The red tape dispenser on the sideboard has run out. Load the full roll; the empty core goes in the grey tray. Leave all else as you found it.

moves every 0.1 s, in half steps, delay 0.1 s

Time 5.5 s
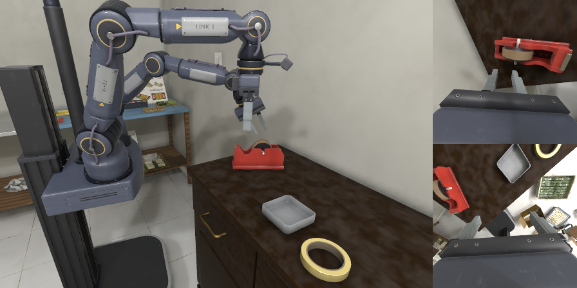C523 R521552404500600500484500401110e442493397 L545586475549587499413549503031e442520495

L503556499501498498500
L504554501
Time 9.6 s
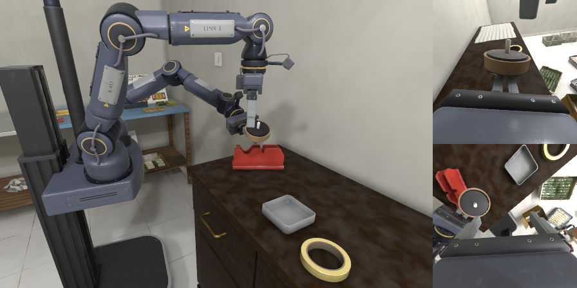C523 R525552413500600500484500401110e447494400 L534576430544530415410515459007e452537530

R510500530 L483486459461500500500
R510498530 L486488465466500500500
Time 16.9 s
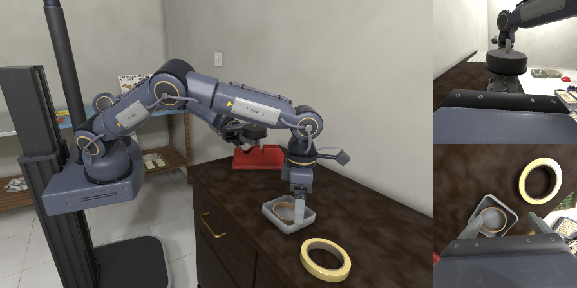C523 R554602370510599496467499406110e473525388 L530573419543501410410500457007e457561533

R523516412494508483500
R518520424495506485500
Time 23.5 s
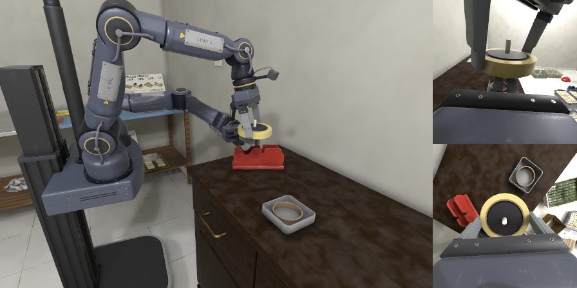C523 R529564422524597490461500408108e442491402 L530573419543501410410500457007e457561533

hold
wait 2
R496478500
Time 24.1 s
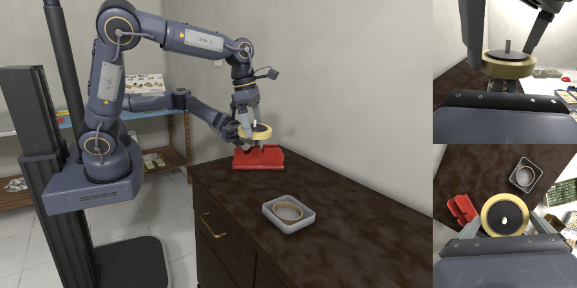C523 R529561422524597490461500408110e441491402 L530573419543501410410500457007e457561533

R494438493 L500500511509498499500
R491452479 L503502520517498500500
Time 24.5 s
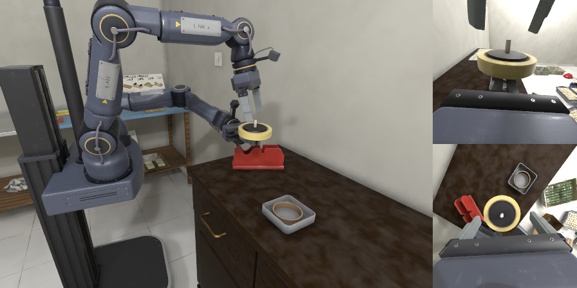C523 R528551420524597490461500408110e439490401 L531573421543506410410503457007e456556534

R481494454 L510506540535500498500
R480498456 L511506545537498499500
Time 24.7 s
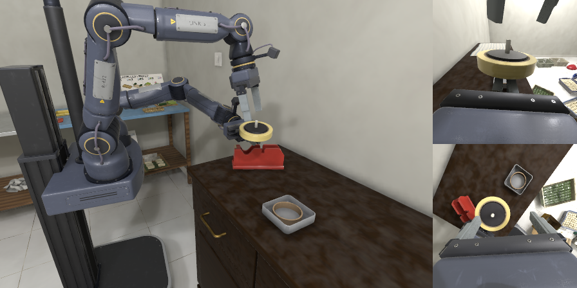C523 R526550415524597490461500408110e437489400 L532574425543516411410508458007e455546533

R483498461 L511506545537498499500
R485498466 L510508542537498499500
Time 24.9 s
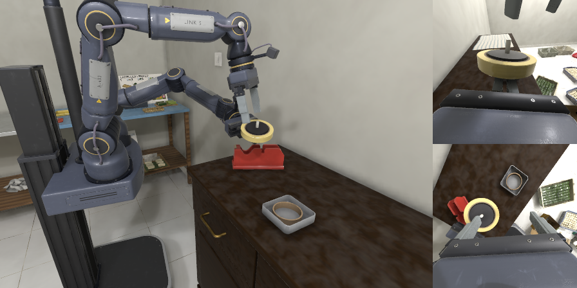C523 R524550409524597490461500408110e433488398 L534576430544530415410516459007e451532528

R487496473 L511508545537498499500
R490496481 L511506545535498498500
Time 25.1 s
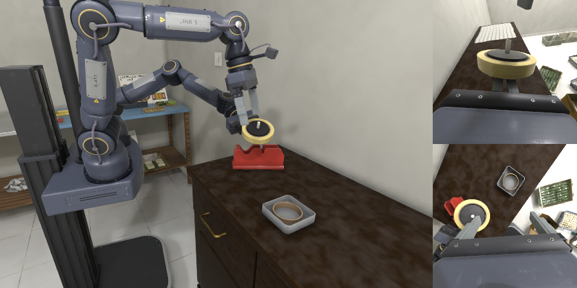C523 R523550406524597490461500408110e431488397 L535577435544541420410522461007e448525524

R492498488 L510506547535498498500
R496498494 L511506545537500499500
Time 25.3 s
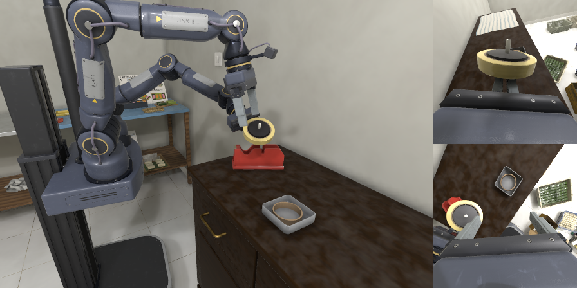C523 R522550404524597490461500408110e431488397 L537578440545550426411527464007e446521520

L511506545537500497500
L511506545537498497500
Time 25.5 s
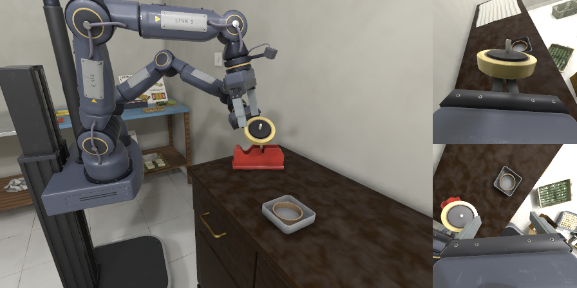C523 R522550403524597490461500408110e430488397 L538579444545560434411532468007e444518515

L510504547535498498500
L510504547535498498500
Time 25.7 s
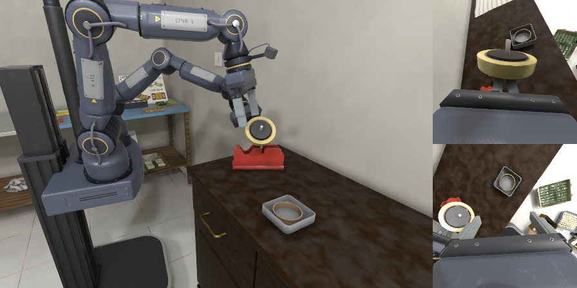C523 R522550403524597490461500408110e431488397 L540579449546568443411537472007e442516510

L510506547535498498500
L510504547537498499500
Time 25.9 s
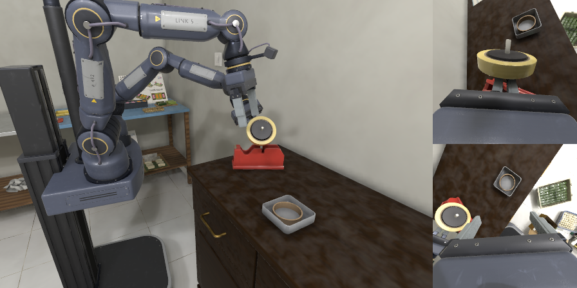C523 R522550403524597490461500408110e431488397 L541580454547574452412541477007e442516507

L509504548537500499500
L509502548535500498500
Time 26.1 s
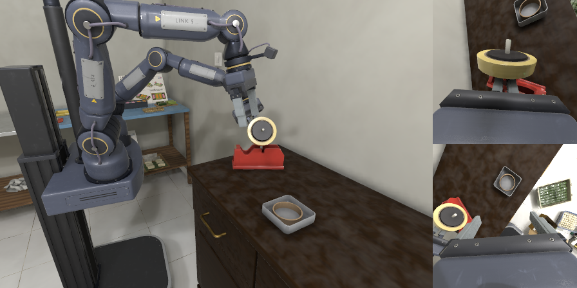C523 R522550403524597490461500408110e431488397 L542581458547578460412543481007e441516505

L509504548535498498500
L510502547535498498500
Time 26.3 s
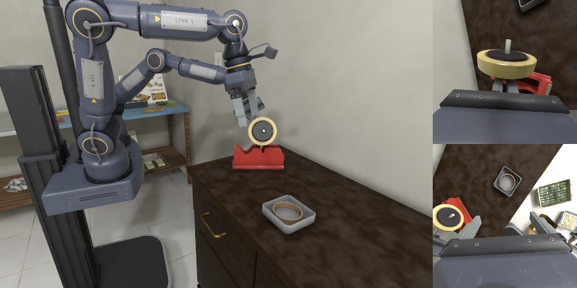C523 R522550403524597490461500408110e431488397 L544581464548583473412546488007e441517500

R496498500 L511502545535498498500
L508500540530500499500
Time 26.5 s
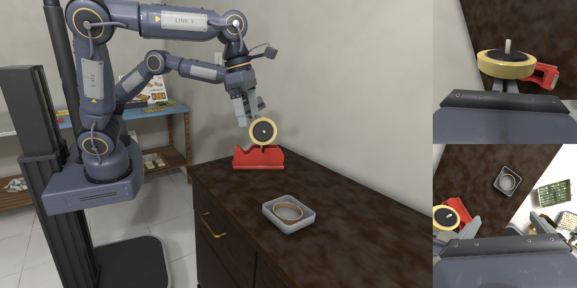C523 R522550403524597490461500408110e430488397 L545582469548586484413548493007e442519497

L505498532524500498500
L502498522516500498500
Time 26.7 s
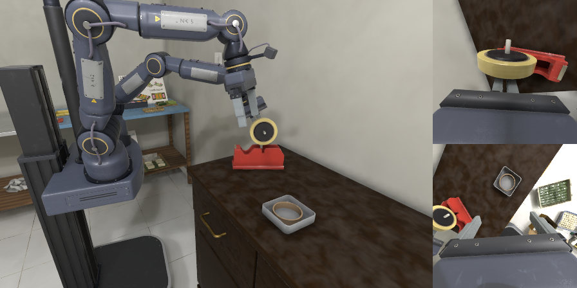C523 R522550403524597490461500408110e430488397 L546582472549587492413549498007e442520496

L501498513509498499500
L499498508504498500500
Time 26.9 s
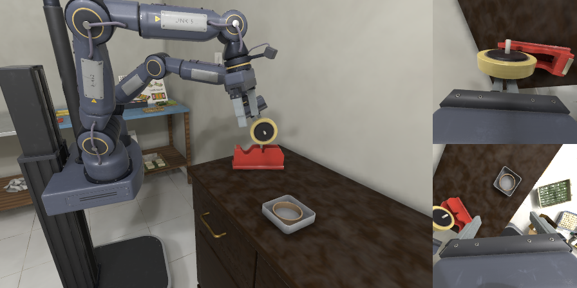C523 R522550403524597490461500408110e430488397 L547582475550587498413550501007e442521494

L497498503
hold
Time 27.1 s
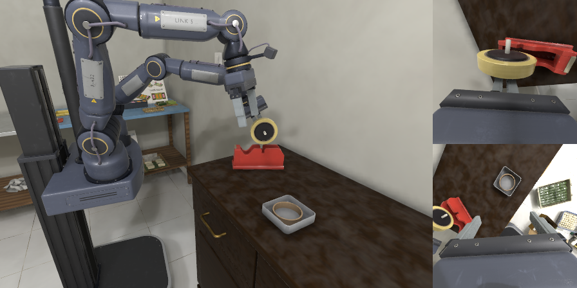C523 R522550403524597490461500408110e430488397 L547582475549587500413549501007e442521494

hold
hold
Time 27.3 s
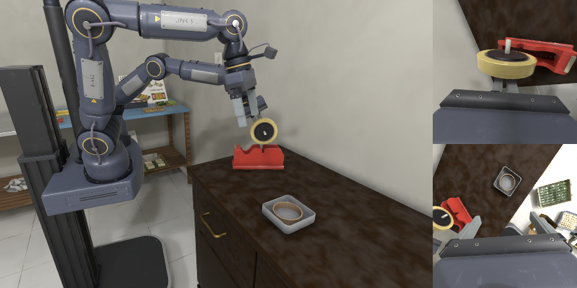C523 R522550403524597490461500408110e430488397 L547582475549587500413549501007e442521494

L497512501498502499500
L497528501
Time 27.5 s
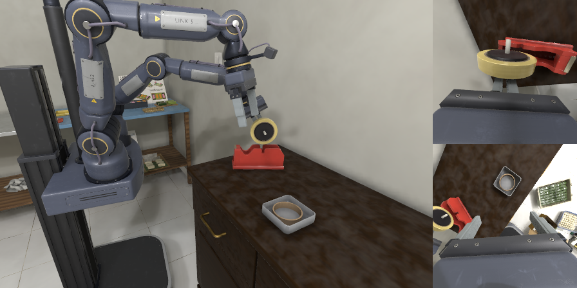C523 R522550403524597490461500408110e430488397 L547582475550587500413550501007e442521494

L497546501
L497552501
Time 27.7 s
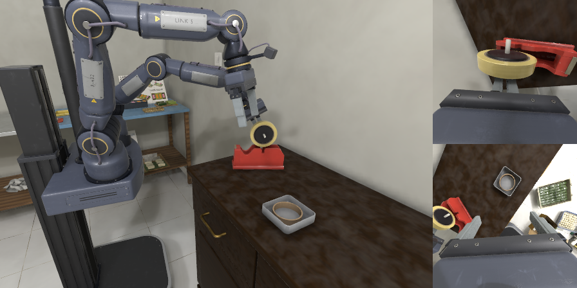C523 R522550403524597490461500408110e430488397 L547588475550587499413550502007e443522494

L497552501
L497548501
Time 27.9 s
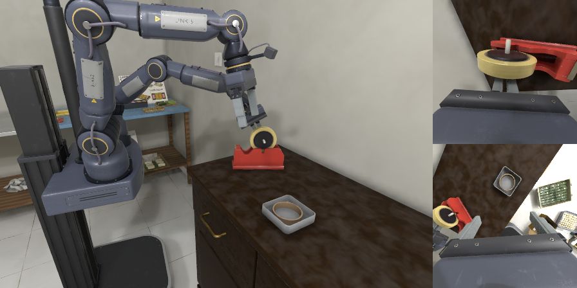C523 R522550403524597490461500408110e430488397 L547594475550587499413550502007e444524493

L497538501
L497528501
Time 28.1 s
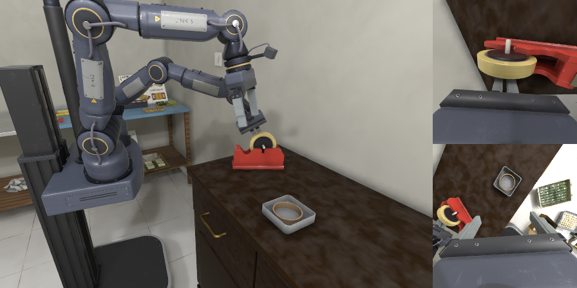C523 R522550403524597490461500408110e430488397 L547598475550587499413550501007e444525493

L496522500
L497518501500500500521
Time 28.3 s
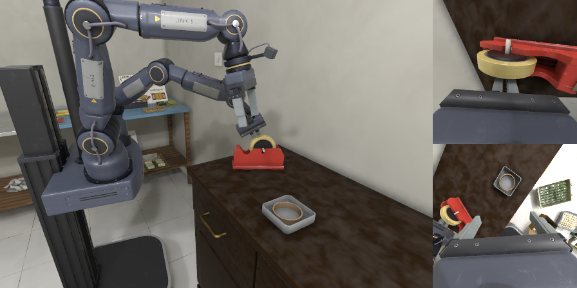C523 R522550403524597490461500408110e430488397 L547601475550587499413550502007e445526492

L497510503
hold
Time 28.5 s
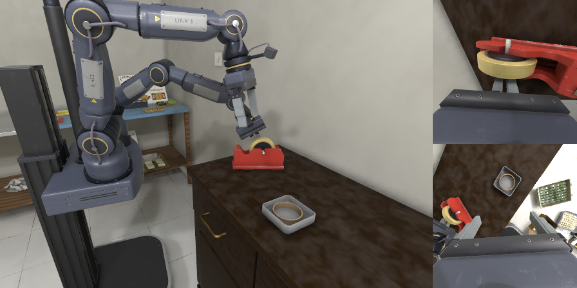C523 R522550403524597490461500408110e430488397 L547602475549587499413549502007e445527492

hold
hold
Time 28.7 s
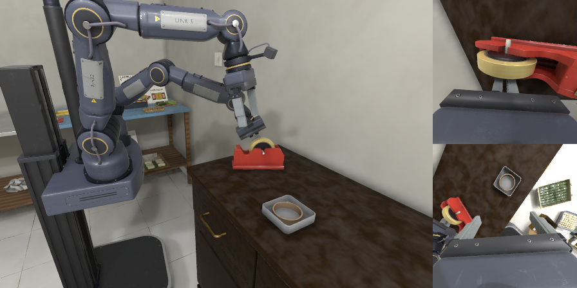C523 R522550403524597490461500408110e430488397 L547602475549587499413550502010e445527492

hold
hold
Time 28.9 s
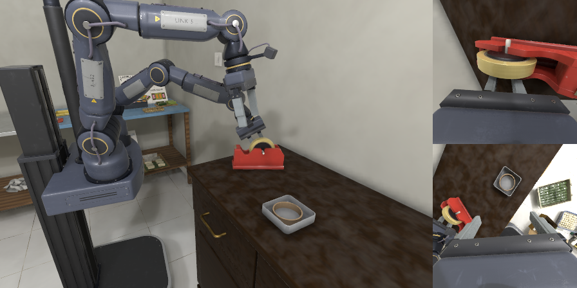C523 R522550403524597490461500408110e430488397 L547602475549587499413549502028e445527492

hold
hold
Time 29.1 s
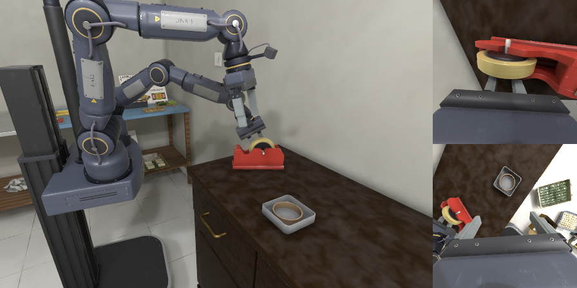C523 R522550403524597490461500408110e430488397 L547602475549587499413549502028e445527492

hold
hold
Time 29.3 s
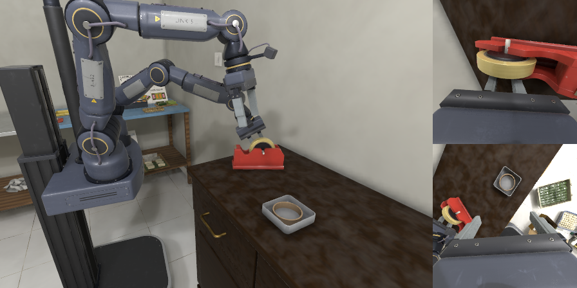C523 R522550403524597490461500408110e430488397 L547602475549587499413549502028e445527492

L490484503
L481468504500500500540e488474510
